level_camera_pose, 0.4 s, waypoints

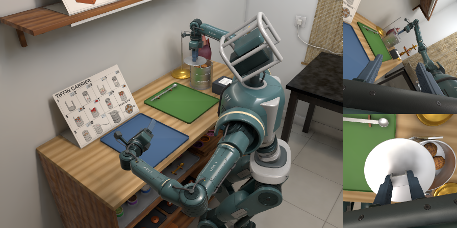R 125 834 1793, 0 100 -1, 38 1 93, 30. L -122 804 1065, 28 0 96, 67 -71 -20, 68. Base. Camera 1050, -1 57 82, 100 3 0
R531708698500600499538501593030 L469701516528500596567429480068 B500500500

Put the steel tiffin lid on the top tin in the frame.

R542707711500600500552500585000
